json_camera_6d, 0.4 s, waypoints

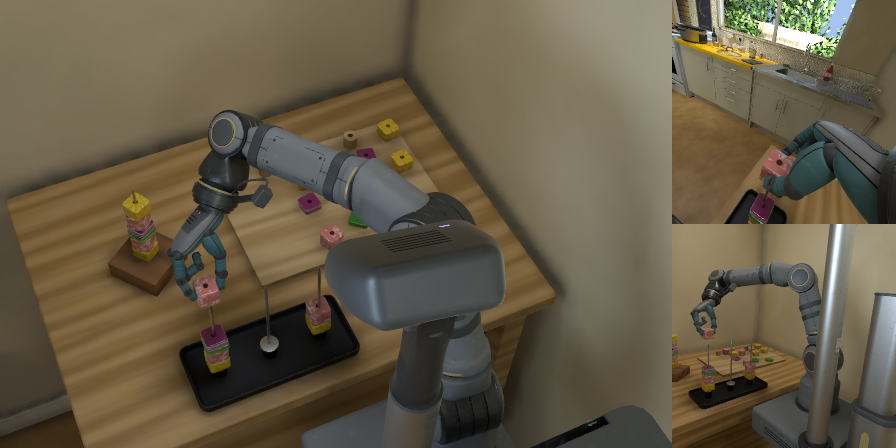R -181 89 1365, 21 89 41, -88 36 -30, 16, tips 13 20 104, 12 59 105, 5 38 53. Base. Camera 1368, 2 -62 -79
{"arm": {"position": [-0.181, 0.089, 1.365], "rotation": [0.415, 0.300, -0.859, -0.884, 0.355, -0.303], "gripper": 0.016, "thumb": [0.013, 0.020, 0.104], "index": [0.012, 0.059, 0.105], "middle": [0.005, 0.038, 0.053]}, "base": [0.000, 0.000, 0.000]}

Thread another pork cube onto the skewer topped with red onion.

{"arm": {"position": [-0.180, 0.103, 1.381], "rotation": [0.415, 0.300, -0.859, -0.884, 0.355, -0.303], "gripper": 0.001, "thumb": [0.014, 0.029, 0.103], "index": [0.013, 0.049, 0.104], "middle": [0.005, 0.037, 0.054]}, "base": [0.000, 0.000, 0.000]}
